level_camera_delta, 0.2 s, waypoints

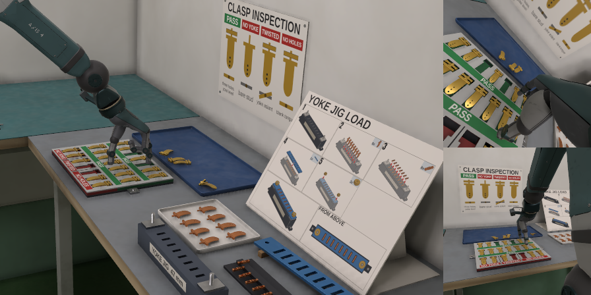R -193 623 1532, -6 99 -11, 90 10 42, 55, tips 16 -1 124, 15 96 125, 6 43 73. Base. Camera 672, 2 35 94, 100 -6 0

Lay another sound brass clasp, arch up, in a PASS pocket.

R546499535501502505502t500498500i500500500m500500500
